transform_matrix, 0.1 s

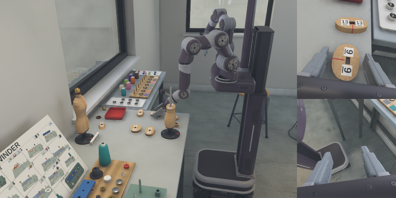R 234 -375 223, 20 73 -65, 96 -28 -2, 60. L 469 321 22, 77 2 -64, 2 -100 0, 72. Base. Camera 172 1729 756, 22 -89 -41, -97 -22 -3
right matrix: 0.196 0.959 0.205 0.234 0.620 -0.283 0.732 -0.375 0.760 -0.017 -0.650 0.223; gripper: 0.060
left matrix: 0.642 0.017 0.767 0.469 0.007 -1.000 0.016 0.321 0.767 -0.005 -0.642 0.022; gripper: 0.072
base: 0.000 0.000 0.000

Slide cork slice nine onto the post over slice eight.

left matrix: 0.642 0.017 0.767 0.469 0.007 -1.000 0.016 0.322 0.767 -0.005 -0.642 0.022; gripper: 0.032
